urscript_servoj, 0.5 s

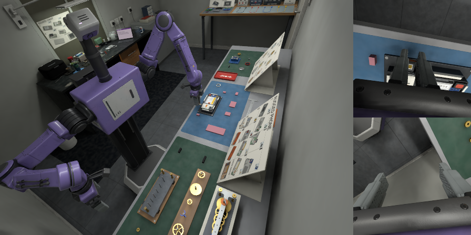R joints 148 99 43 127 43 129 -90, 368 -390 142, 0 0 -100, 97 -25 0, 94. L joints 163 28 -23 133 -37 -27 25, 341 388 40, 4 0 -100, -15 99 -1, 18. Torso joints 713. Base. Camera 836 -328 801, -50 49 -71, 79 60 -14
servoj([2.5898, 1.7293, 0.7441, 2.2206, 0.7554, 2.2601, -1.5795]) # right
rq_move(0) # right
servoj([2.8529, 0.4885, -0.4088, 2.3248, -0.6536, -0.4785, 0.4400]) # left
rq_move(207) # left
set_torso([0.713])
set_base([0.000, 0.000, 0.0000])

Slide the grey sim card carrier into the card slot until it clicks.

servoj([2.8449, 0.4969, -0.3970, 2.3020, -0.6415, -0.4965, 0.4385]) # left
rq_move(234) # left
set_base([0.000, 0.000, 0.0004])
